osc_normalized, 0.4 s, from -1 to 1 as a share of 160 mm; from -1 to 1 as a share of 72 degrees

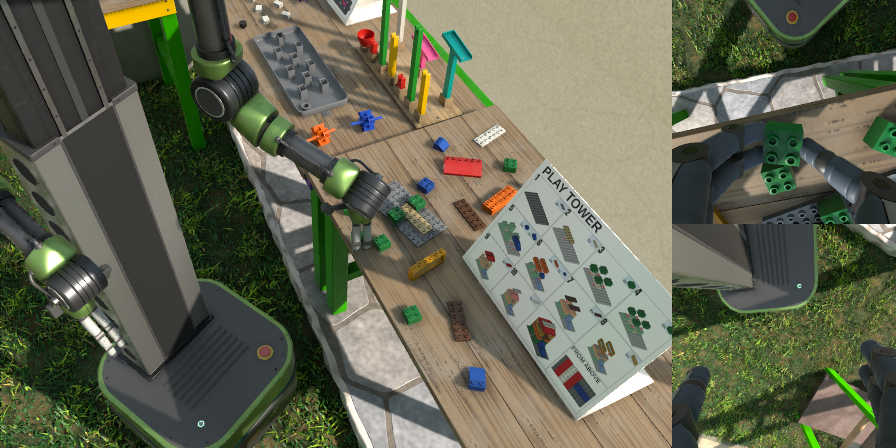R 72 -222 846, 0 0 -100, 100 0 0, 126, tips 0 -75 146, 12 74 147, -12 74 147. L 350 305 803, 0 0 -100, -67 74 0, 25, tips 0 20 144, 12 -22 146, -12 -22 146. Base. Camera 823 -417 1942, -37 50 -79, 80 60 0

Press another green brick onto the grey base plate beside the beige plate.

[-0.002, -0.001, 0.000, 0.000, 0.000, 0.000, -1.00, 0.000, 0.000, 0.000, 0.000, 0.000, 0.000, 0.000, 0.000, 0.000, 0.254, 0.315, 0.198, -0.003, -0.019, 0.217, 0.84, 0.000, 0.000, 0.000, 0.000, 0.000, 0.000, 0.000, 0.000, 0.000, 0.000, 0.000, 0.000]
